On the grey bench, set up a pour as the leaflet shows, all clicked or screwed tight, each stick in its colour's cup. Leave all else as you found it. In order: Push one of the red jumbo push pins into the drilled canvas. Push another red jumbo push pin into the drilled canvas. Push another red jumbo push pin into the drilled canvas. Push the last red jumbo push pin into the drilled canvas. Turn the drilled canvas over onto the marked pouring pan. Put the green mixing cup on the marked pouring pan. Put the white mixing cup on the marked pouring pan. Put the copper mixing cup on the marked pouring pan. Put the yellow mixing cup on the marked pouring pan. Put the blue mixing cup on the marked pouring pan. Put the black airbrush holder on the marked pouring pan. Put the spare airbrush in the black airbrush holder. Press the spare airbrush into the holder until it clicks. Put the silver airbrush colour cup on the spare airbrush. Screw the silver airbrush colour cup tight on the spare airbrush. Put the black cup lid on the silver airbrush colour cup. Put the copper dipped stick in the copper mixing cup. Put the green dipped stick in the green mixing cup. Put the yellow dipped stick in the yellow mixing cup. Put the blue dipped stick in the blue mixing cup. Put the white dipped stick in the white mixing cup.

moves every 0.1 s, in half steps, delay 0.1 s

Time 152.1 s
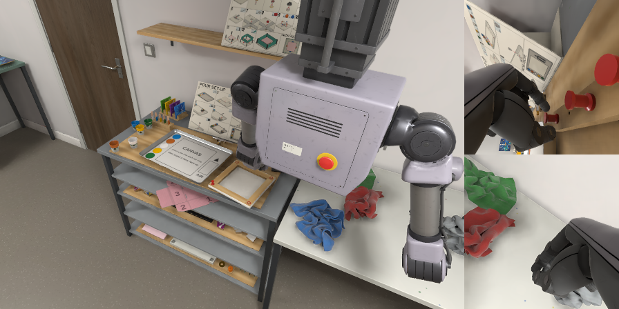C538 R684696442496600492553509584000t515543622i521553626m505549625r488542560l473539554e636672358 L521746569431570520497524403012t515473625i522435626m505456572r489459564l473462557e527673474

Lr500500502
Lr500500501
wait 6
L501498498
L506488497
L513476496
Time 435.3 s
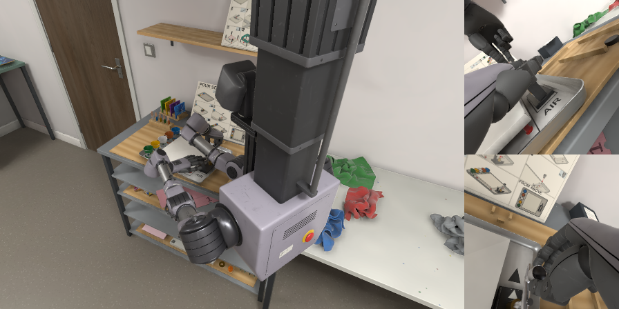C538 R485727556500600501579500561015t514530624i522560625m505558625r488542557l472539552e517697477 L459750524535589527428545447029t556396574i530357597m505347602r480355598l456378585e463707432

hold
R499502497498500499500
hold
R498500499500500500500 Lm500525521
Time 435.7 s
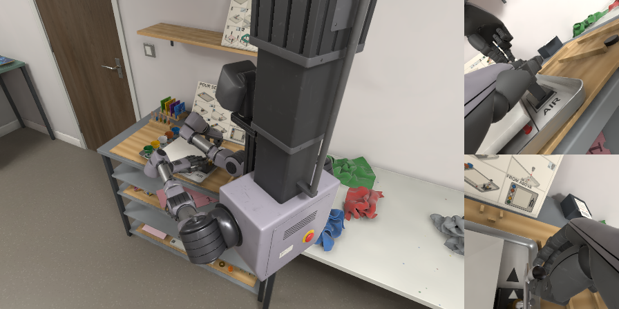C538 R485727555500600500582499557015t514530624i522561625m505558625r488542556l472540552e516692479 L459750523535590527428544447030t556396574i530357597m505346601r480355598l456378585e463707432

hold
R501502498
hold
Rt504515495i499492497m500492496r500501499l500501499 Lm500526521
Rt502507499i500496499m500496499
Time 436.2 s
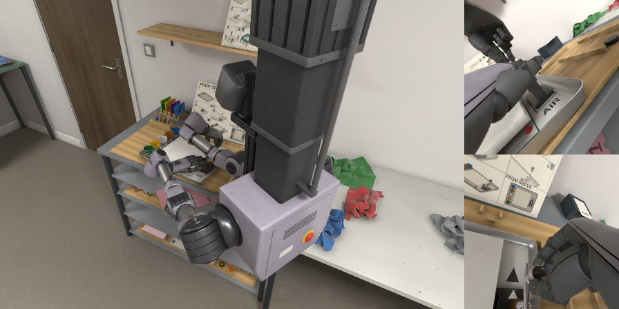C538 R485727555500600501583499556015t514530624i522561625m505558625r488542556l472540552e516693479 L459750523535590527428544447030t556396574i530357597m505346601r480355598l456378585e463707432

R496502500497498501500t499500500i500501500m500501500r500499500l500499500
Rt500499500r500499501l500499501
Ri500501500
R496502498498472499500t501499500i500501500m500500499
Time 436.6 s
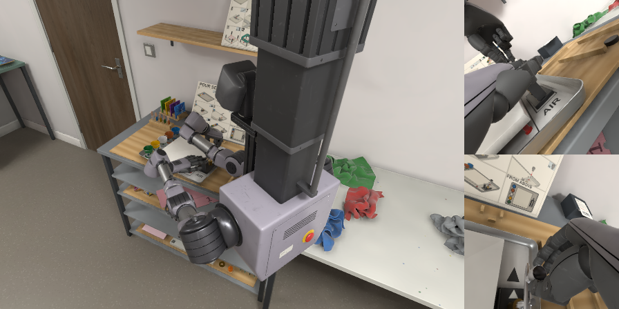C538 R485727555500600500582500557018t514529624i522562625m505560626r488542556l472539551e516692479 L459750524535590527428545447029t556396574i530357597m505346602r480355598l456378585e463707432

R496502498498432499500t500498500i500502500m500501500
R498504495500404500500t500495500i501506500m500505499r500500501l500500501
R500502496500396500500m500509499r500499505l500499504
R499500497500394500500t500498500m500509499r500498506l500499505
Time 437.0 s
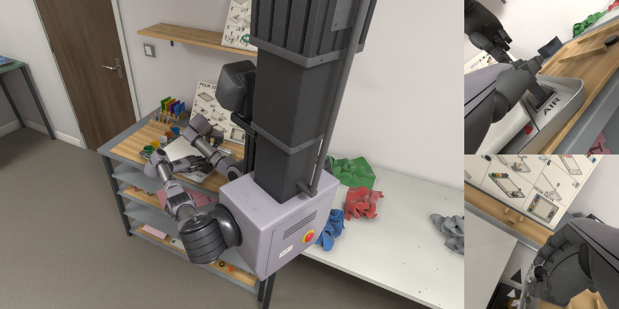C538 R484727555500600499555501584022t514526624i522564625m505563626r488542557l472539552e519704474 L459750524535590527428545447029t556396574i530357597m505346602r480355598l456378585e463707432

R501498498500394500500i500502500m500505500r500498506l500499505
R502500496502394501500t501501500m500500501r500499505l500499504
R502502496502392501500m500498500
R500502496500392500500
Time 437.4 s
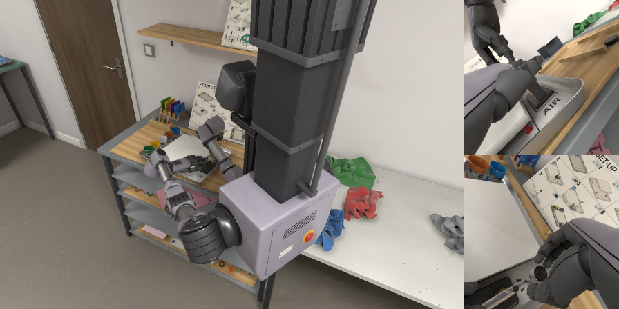C538 R484727555500600499484501599031t515524624i522569625m505571625r489540564l473538558e526716470 L459750524535590527428544447029t556396574i530357597m505346602r480355598l456378585e463707432

R500500496498392499500
R502500496497394501500
R502500496497394501500
R504500497497392501500
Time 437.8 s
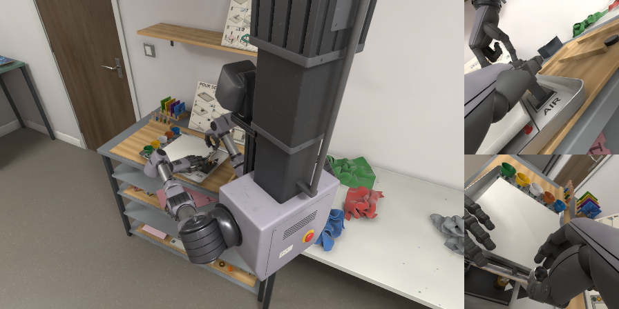C538 R484727555501600500421501561029t515525624i522569625m505569625r489540565l473538559e536717479 L459750524535590527428544447029t556396574i530357597m505346602r480355598l456378585e463707432

R501500498497392501500
R503500499497394501500r500500501
R504500497497394501500 Lm500526521
R502500496496420503500
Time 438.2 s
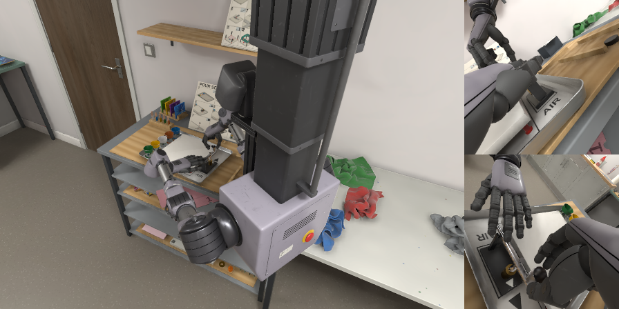C538 R484727555501600501401501490029t515525624i522569625m505569625r489540566l473538559e541706493 L459750524535590527428544447029t556396574i530357597m505346602r480355598l456378585e463707432

R502500496498460504500
hold
R503502495 Lm500526520
hold
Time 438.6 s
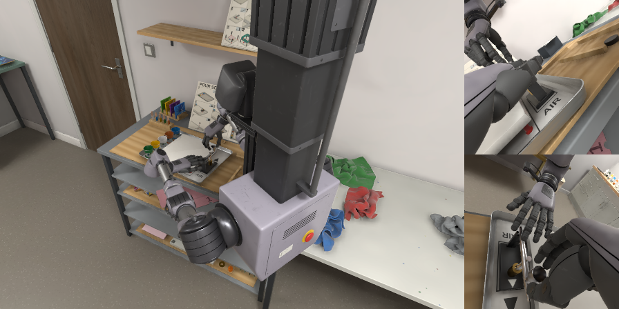C538 R485727555499600500411499455029t515525624i522569625m505569625r489540566l473538559e539695498 L459750524535590527428545447029t556396574i530357597m505347602r480355598l456378585e463707432

Ri500499500
R501502498499500497500t500503500i500496500m500497500
R502502496t500505500i499495500m500496500
Ri499495500m500496500 Lm500525520
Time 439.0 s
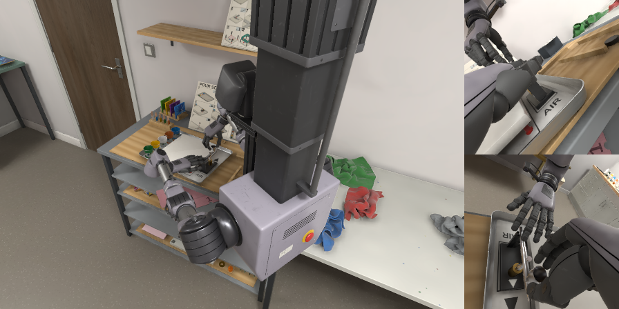C538 R485727555500600500411500455026t515526624i522567626m505567625r489540566l473538559e539695498 L459750524535589527428545447029t556396574i530357597m505347602r480355598l456378585e463707432

Rt500504500i499494500m500495500
Rt500499500i499494500m500496500
Ri499494500m500495500
Ri500499500m500495500 Lm500524520
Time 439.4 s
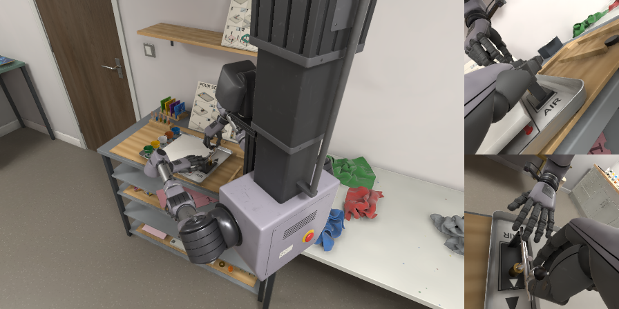C538 R485727555500600500411500455019t515529624i522561626m505563625r489540566l473538559e539695498 L459750524535589527428545447029t556396574i530357597m505347602r480355598l456378585e463707432

Rt500502500i500497499m500499500
R501502498501526498500t500510498i500494498m500497498r500500498l500500499
R501504498501566498500t501516496i499491497m500495497r500500497l500500497
R501504498501596498500t501513496
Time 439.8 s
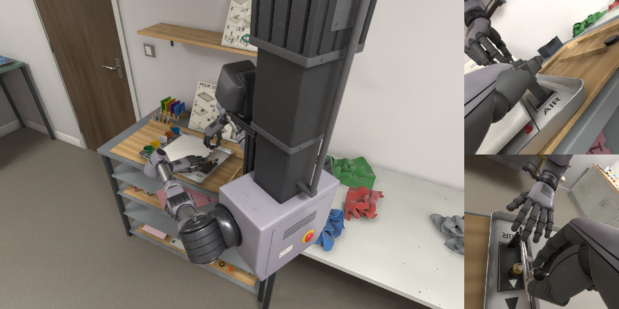C538 R485727555501600500406501466017t515529624i522559626m505561625r489540565l473538559e540702495 L459750524535590527428544447030t556396574i530357597m505346602r480355598l456378585e463707432

R501502498500606500500t502514496i499491497m500493497r500500497
R500502500500608500500t503515496i499490497m500492497r500500497l500500498
R501502498502606501500t503517495i499489496m500491496l500500498 Lm500525520
R501502498501606498500r500500497l500500498
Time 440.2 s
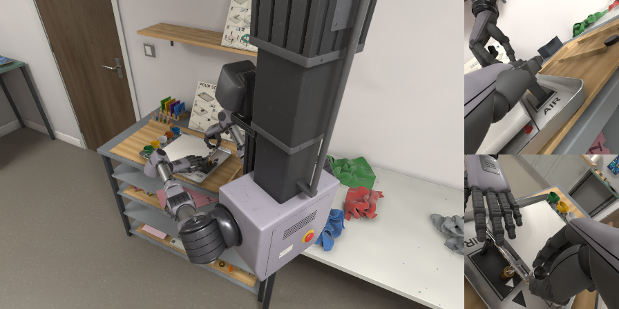C538 R484727555501600499407501538015t515530624i522559626m505561625r489540562l473538555e539716483 L459750524535590527428544447030t556396574i530357597m505346602r480355598l456378585e463707432

R501502498501606498500l500501498
R501502498501604498500r500501497l500501498 Lm500525520
R503502499501606498500
R503502499499606497500
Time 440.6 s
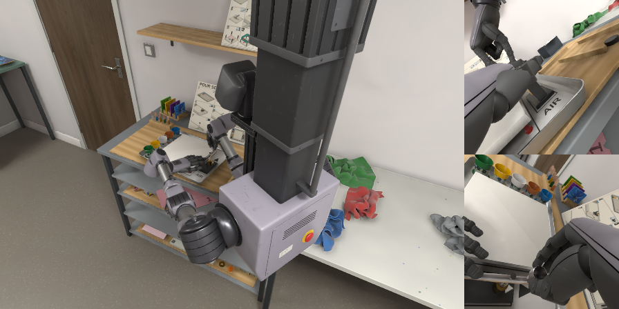C538 R484727555500600499450500587015t515530624i522559626m505561625r489540559l473538553e531718473 L459750524535590527428544447029t556396574i530357597m505347602r480355598l456378585e463707432

R501502498499608497500r500501498l500501498
R502502496499608497500
R502502496499608497500
R502502496499606497500m500492497r500502499l500501500
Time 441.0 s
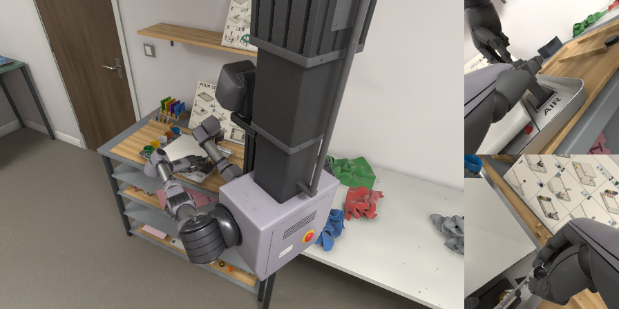C538 R485727555500600499532501595015t515530624i522559626m505561625r488542556l472539551e520708472 L459750524535590527428544447029t556396574i530357597m505347602r480355598l456378585e463707432

R502502496499602497500
R502502496499582497500
R503502495499544497500
R503502495500512500500
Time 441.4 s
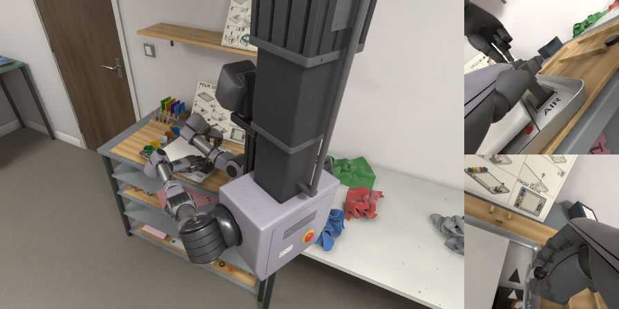C538 R485727556501600500579500561015t515530624i521559626m505561625r488543556l472540551e516694478 L459750524535589527428545447029t556396574i530357597m505347602r480355598l456378585e463707432

hold
hold
hold
Rt501508498i500494498m500496498
R501504494497500501500t501500500i500499500m500499500 Lm500524519
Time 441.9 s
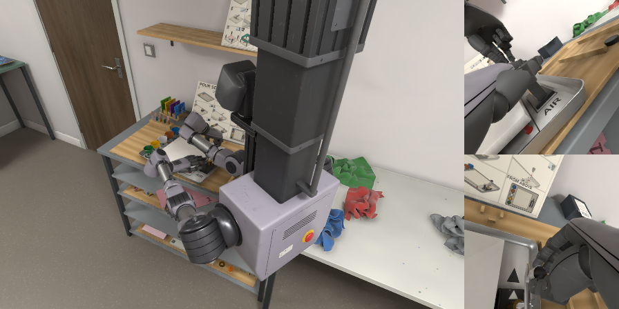C538 R485727556501600500582499557015t515530624i522559626m505561625r488543555l472540551e516692479 L459750524535589527428545447029t556396574i530357597m505347602r480355598l456378585e463707432

Rt500499500i500501500m500501500
R501504494497492501500
R500504496499456502500t499499500i500501500m500501500
R500504496499418502500m500501500
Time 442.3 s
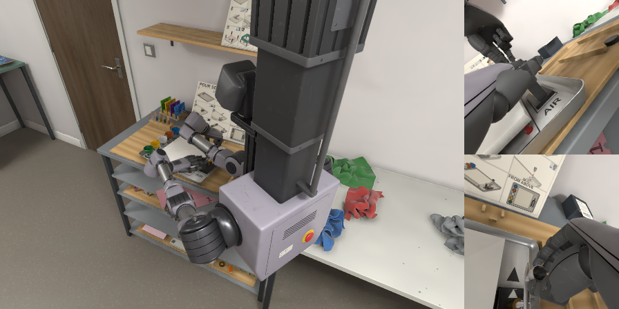C538 R485727555500600499575501566019t516528624i522562626m505562625r488543555l472540551e517696477 L459750524535589527428545447029t556396574i530357597m505347602r480355598l456378585e463707432

R501504494500398500500t500495500i500504500m500505500 Lm500523519
R500502496500394500500t500495500i501509499m500506500r500498504l500499504
R500500496500396500500t500496500i501509498r500499505
R502500496502396501500t499500500i500504499r500499505l500499504
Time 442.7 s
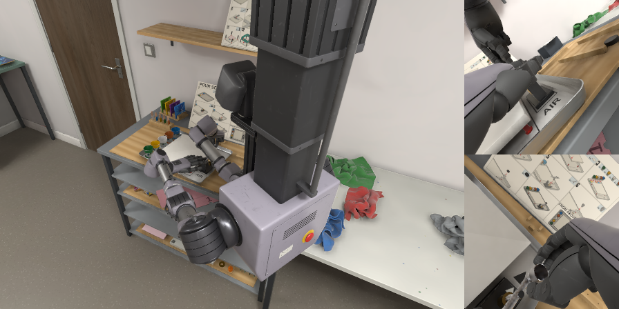C538 R485727555500600499521501598028t515524624i522568626m505567625r488542557l472540553e521710471 L459750524535590527428545447029t556396574i530357597m505347602r480355598l456378585e463707432

R502500496502394501500t500501500r500499506l500499504
R500502496500394500500i500498501l500499504
R499500497499392502500r500499504l500499503
R501502498499394502500r500499502l500499502
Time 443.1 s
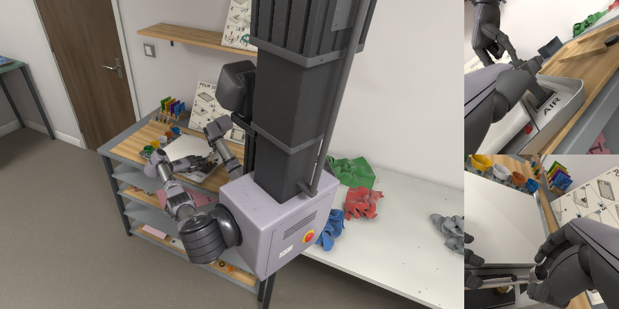C538 R485727555501600500450501586030t515525624i522570625m505568625r489541564l473538558e530718472 L459750524535590527428544447029t556396574i530357597m505347602r480355598l456378585e463707432

R502500496499394502500
R502500496499394502500
R502500496497392501500
R503500499497394501500
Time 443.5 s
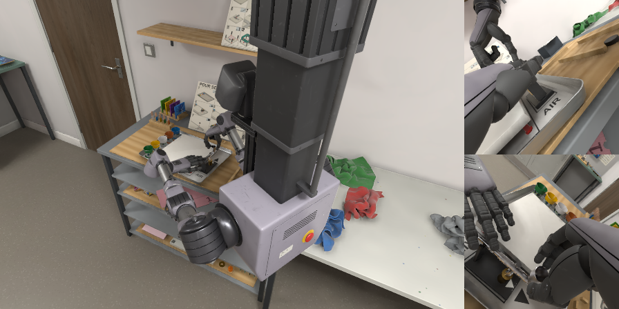C538 R485727554500600500404500528029t515525624i522569626m505568625r489540566l473537560e540716484 L459750524535590527428545447029t556396574i530357597m505347602r480355598l456378585e463707432

R503500499497396501500
R504500497497402501500
R504500497497436501500
R502500496499474502500
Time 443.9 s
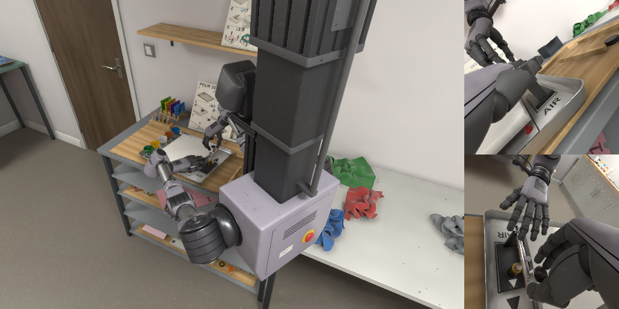C538 R485727555500600499410500457029t515525624i522569626m505568625r489540566l473537560e539696498 L459750524535590527428544447029t556396574i530357597m505347602r480355598l456378585e463707432

hold
hold
Rt500502500i500497500m500498500
R501502498t500505500i499494500m500495500
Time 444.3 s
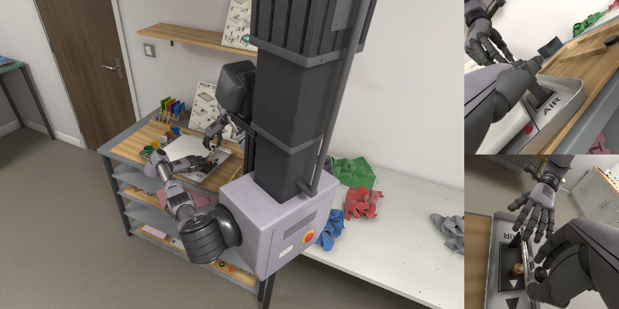C538 R485727554500600499411499455029t515525624i522569626m505568625r489540566l473537560e539696498 L459750524535590527428545447029t556396574i530357597m505347602r480355598l456378585e463707432

R501504498501500498500i499494500m500495500
Rt500504500i499494500m500495500
Rt500504500i499493500m500495500
R501500498t500499500i499493500m500495500
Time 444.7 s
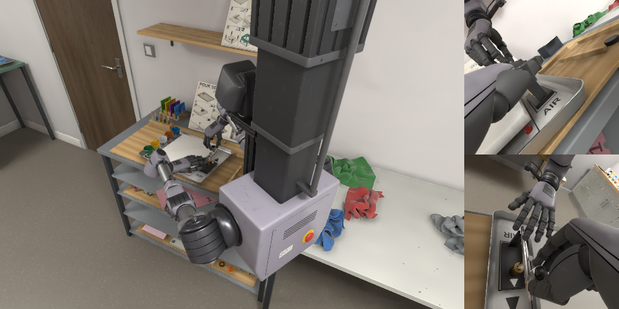C538 R485727555500600500411500455019t515529624i522562626m505563625r489540566l473537560e539696498 L459750524535590527428545447029t556396574i530357597m505347602r480355598l456378585e463707432

Rm500499500
R501502498t501508498i500496498m500497498l500500499
R501502498500508500500t501516496i500493497m500494497r500500497l500500498
R501502498500542500500t502521494i499491496m500492496l500500497
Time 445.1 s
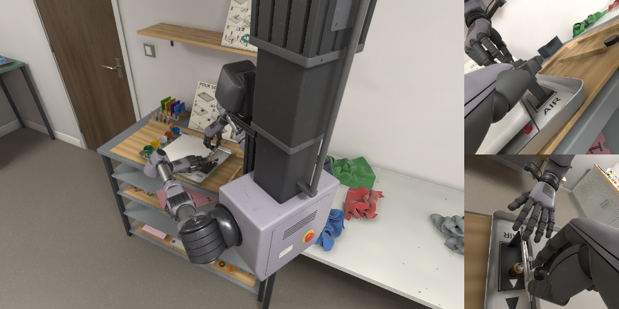C538 R485727555500600500410500456015t515530624i521559626m505561625r489540565l473537559e539696498 L459750524535590527428544447029t556396574i530357597m505346602r480355598l456378585e463707432

R501502498501580498500t501514496i499493497m500495497r500500497 Lm500524520
R499502497500602500500t501512496r500500497l500500498
R498500499500606500500t501514496i499491497m500493497l500500498
R498500499500604500500t502516495i499490497m500492497r500500497l500500498
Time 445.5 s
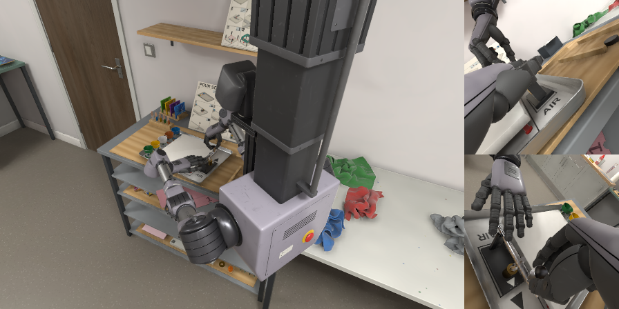C538 R485727555501600500402501518015t515531624i522560626m505561625r489540561l473537556e541713488 L459750523535590527428544447030t556396574i530357597m505346601r480355598l456378585e463707432

R500500500500606500500t502517495m500491497r500501497l500500498
R500500500500606500500i499490496l500501498
R500502500501606498500r500501498l500501498
R501502498501608498500r500501498l500501498 Lm500525520
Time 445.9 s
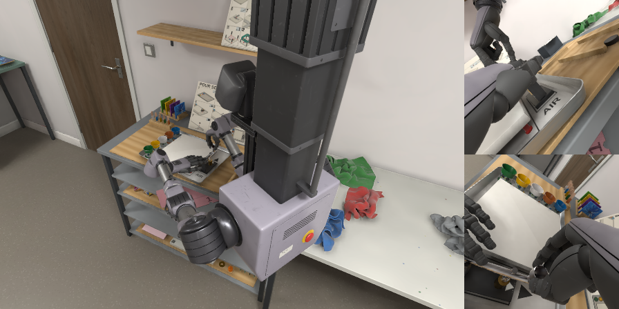C538 R485727555500600499433500575014t515531624i522559626m505561625r488541558l473538554e536718478 L459750523535590527428544447030t556396574i530357597m505346601r480355598l456378585e463707432

R503500499501606498500
R503500499499606497500
R503502499499604497500t503517494r500501499l500501499
R503502499499606497500
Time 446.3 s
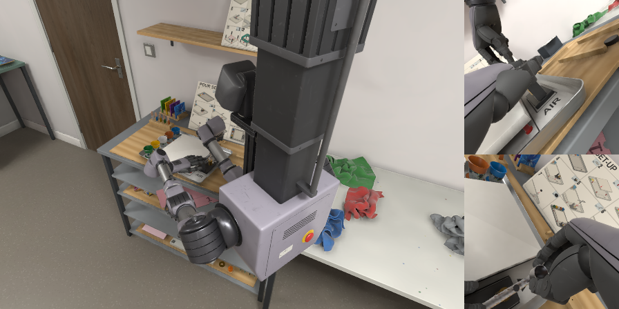C538 R485727555499600499501501600014t515531624i522560625m505561625r488542556l473539552e525715470 L459750524535590527428544447029t556396574i530357597m505347602r480355598l456378585e463707432

R503500499499608497500
R503500499499608497500
R504500497501600498500
R504500497501564498500
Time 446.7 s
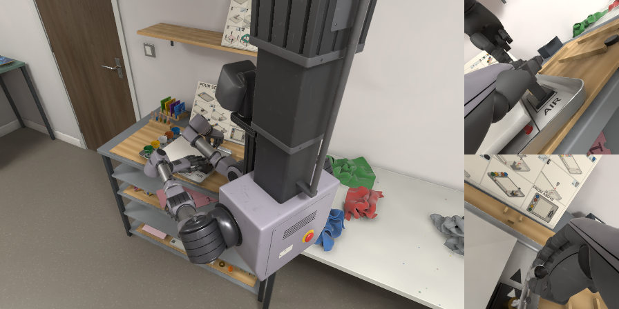C538 R485727555500600500575500567014t516531624i522560625m505560625r488543556l472539551e517697477 L459750524535590527428544447029t556396574i530357597m505347602r480355598l456378585e463707432

R504500497500528500500
hold
R502500496
Rt501513496i499492497m500494497l500501500
Rt500504499i500497499m500498499
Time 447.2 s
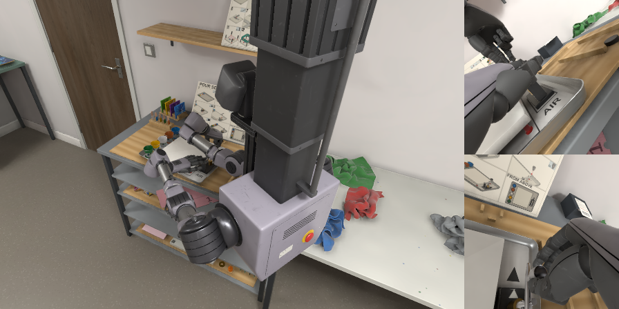C538 R485727555500600500582500557015t516530624i522560625m505560625r488543556l472540551e516692479 L459750524535590527428545447029t556396574i530357597m505347602r480355598l456378585e463707432

R502500496t500499500i500501500m500501500l500499500
Rl500499500
R500500496500492500500i500501500m500501500
R499502497499458502500t500500499i500501500m500501500
R499502497499418502500t500498500i500503500m500503500 Lm500524520
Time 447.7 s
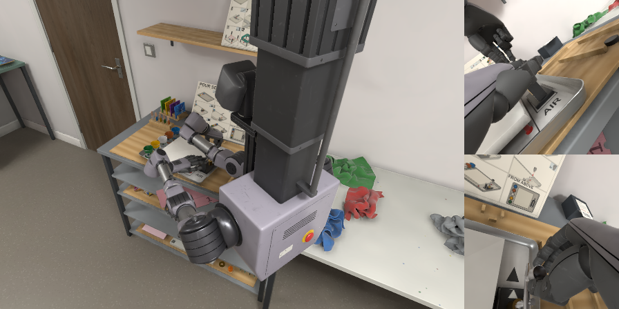C538 R485727555500600500575500566019t516529624i522562626m505563626r488543556l472539551e517697477 L459750524535590527428545447029t556396574i530357597m505347602r480355598l456378585e463707432

R500504496500398500500t500494500i501508500m500507500r500499503l500499502
R500502496503394499500t499493501i501507500r500498506l500499505
R500500496502394501500t499496500i500504500m500504500r500497507l500499506
R502500496500394500500t499500500r500499506l500499505
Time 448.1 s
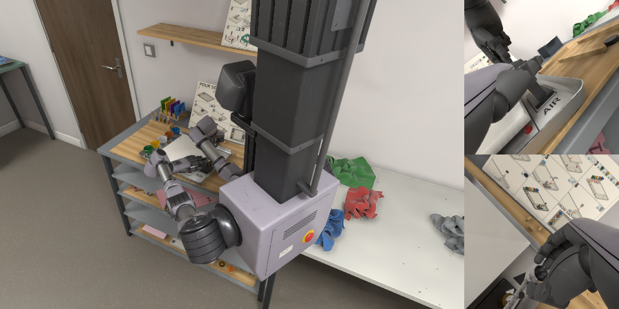C538 R485727555500600500513500599032t515523624i522569626m505569626r489541561l473538556e523713470 L459750523535590527428544447030t556396574i530357597m505346602r480355598l456378585e463707432

R502500496500392500500t500502500r500500504l500500503
R500502496500392500500t500502500r500500503l500500502
R499500497500392500500
R501500498500392500500
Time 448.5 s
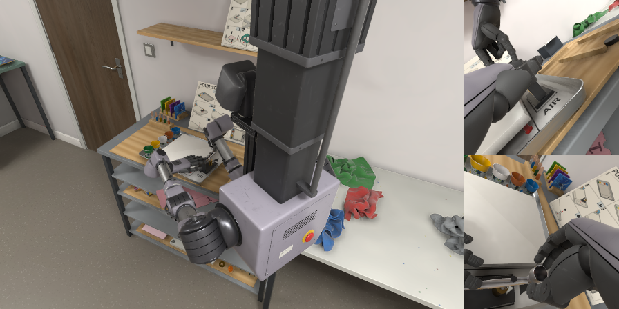C538 R485727555501600500441500581029t515525624i522569626m505569625r489540566l473538559e532718474 L459750523535590527428544447030t556396574i530357597m505346602r480355598l456378585e463707432

R502500496499396502500
R502502496497392501500
R502500496497394501500
R503498499497392501500
